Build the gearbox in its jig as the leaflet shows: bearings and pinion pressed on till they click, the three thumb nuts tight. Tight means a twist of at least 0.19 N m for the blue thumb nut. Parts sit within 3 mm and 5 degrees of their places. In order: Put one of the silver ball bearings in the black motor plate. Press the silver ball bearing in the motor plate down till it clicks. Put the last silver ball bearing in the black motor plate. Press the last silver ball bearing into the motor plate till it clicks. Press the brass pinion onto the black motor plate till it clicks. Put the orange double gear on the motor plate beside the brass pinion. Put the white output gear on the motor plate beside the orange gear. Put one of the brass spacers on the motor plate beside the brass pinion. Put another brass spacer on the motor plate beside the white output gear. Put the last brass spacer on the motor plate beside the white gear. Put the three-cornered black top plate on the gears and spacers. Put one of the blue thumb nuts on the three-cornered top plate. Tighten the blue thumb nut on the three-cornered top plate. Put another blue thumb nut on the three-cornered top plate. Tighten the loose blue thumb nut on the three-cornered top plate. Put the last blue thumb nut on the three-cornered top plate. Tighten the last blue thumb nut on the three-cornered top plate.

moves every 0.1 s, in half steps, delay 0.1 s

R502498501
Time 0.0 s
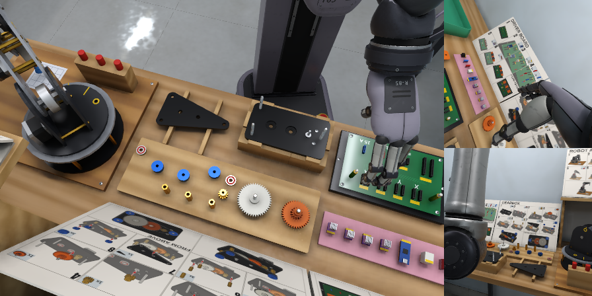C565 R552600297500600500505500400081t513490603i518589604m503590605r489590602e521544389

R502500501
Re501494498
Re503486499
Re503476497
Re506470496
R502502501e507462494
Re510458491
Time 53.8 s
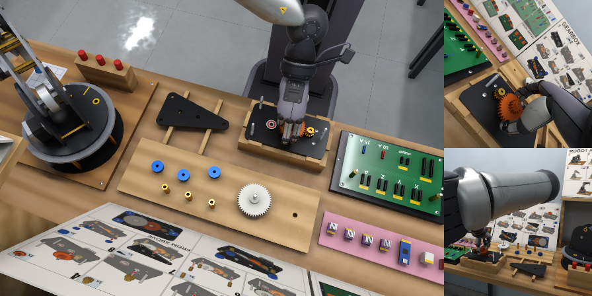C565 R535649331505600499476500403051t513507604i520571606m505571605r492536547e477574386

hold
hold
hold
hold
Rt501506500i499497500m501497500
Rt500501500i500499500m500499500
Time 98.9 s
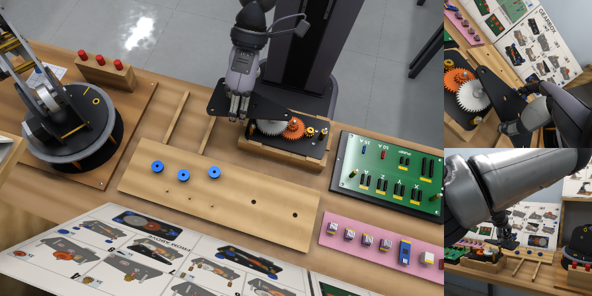C565 R515636336500600500470500405062t513503605i520577606m505580605r492535547e472555398

R586512480
R562514487
R538512492
hold
hold
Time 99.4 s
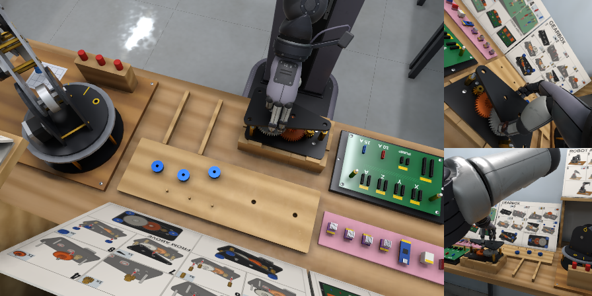C565 R529638333500600500470500405062t513503605i520577606m505580605r492535547e480557389

hold
hold
hold
Rt498513500r499501500
hold
hold
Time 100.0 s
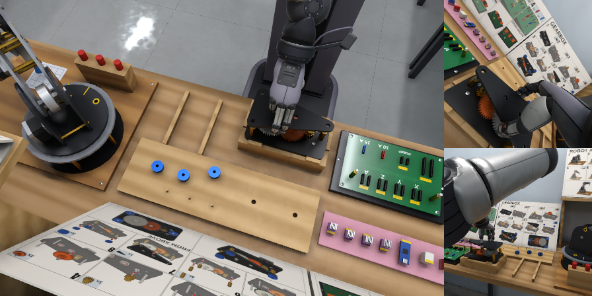C565 R530639333500600500470500405062t512503605i520577606m505580605r491536547e480557388

R502500501501500503500
R504502502502498505500
R504504502502496505500t501514500m501490499
R504506502
R504510502
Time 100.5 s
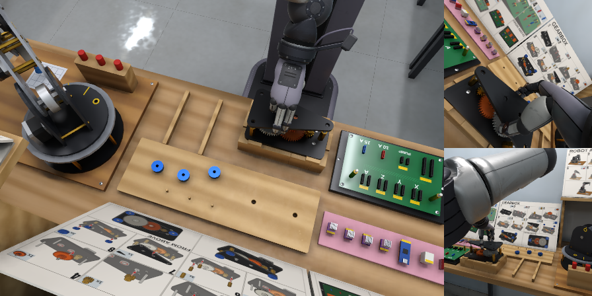C565 R530639333498600501471500404062t512503605i520577606m506579605r491536547e481557388

R502512501
R502514501
R502514501
R502514501
R502514501
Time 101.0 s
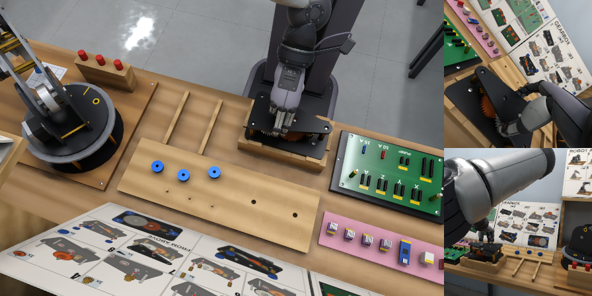C565 R530642333498600501471500404062t513503605i520577606m506579605r491536547e481558386

R502514501
hold
hold
hold
hold
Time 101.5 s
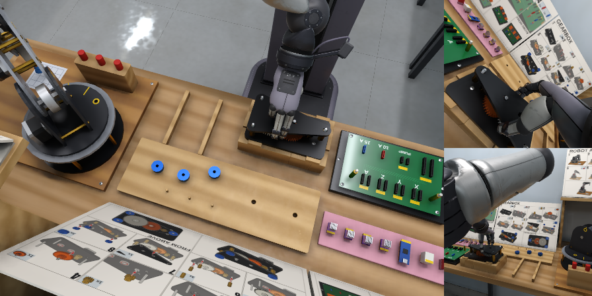C565 R530644333498600501471500404062t513503605i520577606m506579605r491536547e481559386

R502500501t501510500i499497500m499494500
Rt500503500i500499500m500498500
Rt500499500i500501500m500501500
Rt500498500i500502500m501502500
Rt500497500i500504500m500503500
Rt500496500i500504500m500504500
Rt500496500m500502500r500499501
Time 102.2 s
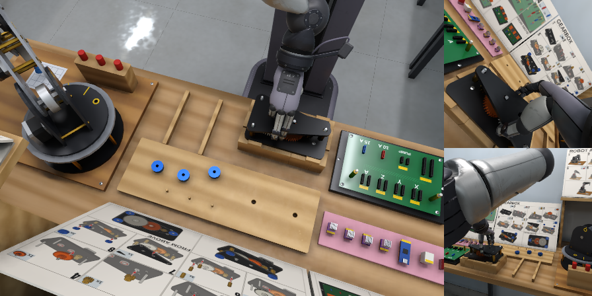C565 R530644333498600501472500404072t513498605i520581606m506584605r491536547e481559386

Rt500497500i500502500r500499504
R502494501t500498500r501498505
R498482499r501498505
R492468494t500505500i500496500m500495500r500499505
R473454482500496500500t500512500i500489500m500488500
R449448466500492500500m500488500
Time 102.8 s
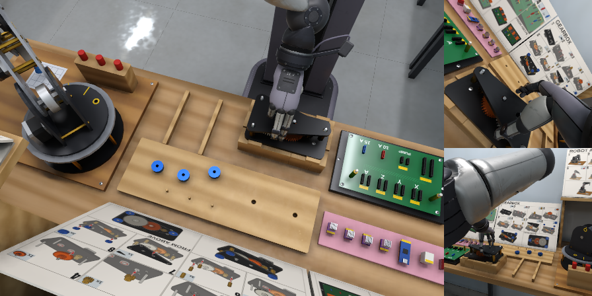C565 R529641333498600501472500404070t513498605i520580606m506581605r492534554e480557388

R420454447500490500500t500511500i500491500m500488500e459490546
R399468434499488497500t500511500i500490500m500488500
R386486425499486497500t500510500i500490500m500493500
R381506422499486497500t500503500i500496500m500495500
R387534427498486499500t500503500i500496500m500497500
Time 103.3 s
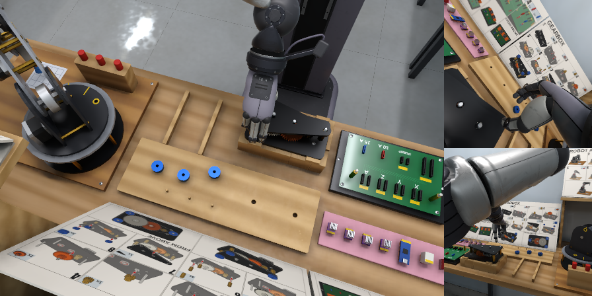C565 R512635321499600501479501402036t513515605i520564606m506564605r491534555e473557395

R399558436498486499500i500496499
R425578451498486499500t500507499i499494499m499496499r500500499
R450586469498488499500t500502500i500498500m500498500r501500500
R475576483i500501500m500501500
R488560493497494501500t500498500m500502500r500500501e499542487
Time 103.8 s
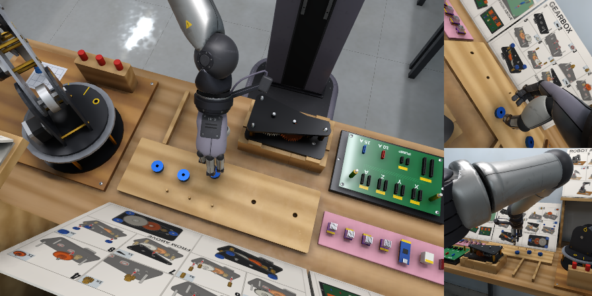C565 R496648310500600501488501401028t513519604i520559605m505560605r492534555e472566392

R496536498m500501500
hold
R502506501500500500500
hold
hold
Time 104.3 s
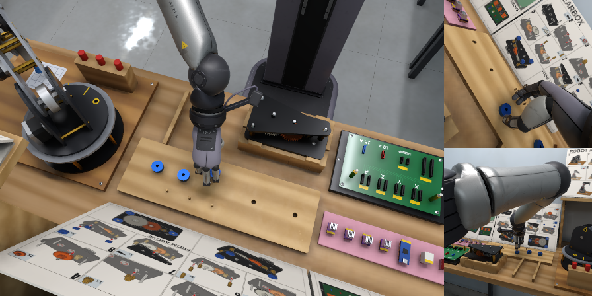C565 R495654310500600500490500400031t513517604i520561605m505561605r491534556e472570391

hold
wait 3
R502506501
R502516501
R502524501
R502526501
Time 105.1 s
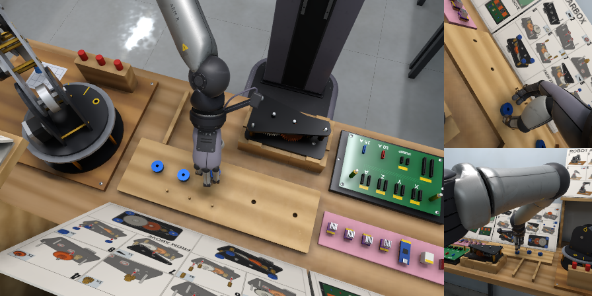C565 R495656310500600500490500401031t513517604i520561605m505561605r491534556e472571391

R502522501
R502516501
R502510501
hold
hold
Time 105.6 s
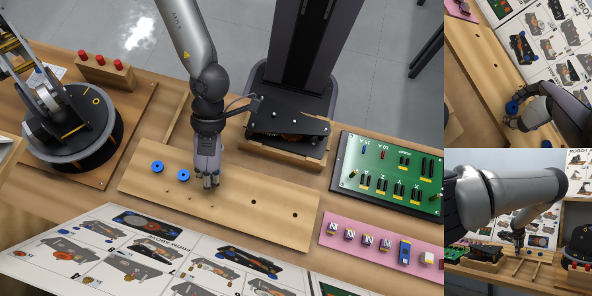C565 R495660310500600500490500401031t513517604i520561605m505561605r491534556e472573390

Rt500504500i500496500m500496500
Rt500505500m500495500
Rt500505500i500495500
Rt500504500i500495500m500495500
Rt500504500
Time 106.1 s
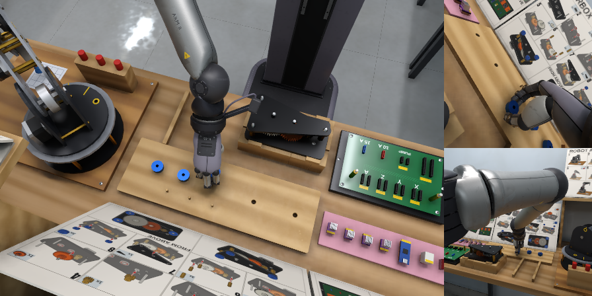C565 R495660310500600500490500401021t513522604i520556605m505556605r491534556e472573390

Rt500503499i500499499m500499499r500500499
Rt501508498i499498499m500498499r500500497
hold
R504496502t501508498i499495499m500497499
R504482502m500496499r500500498
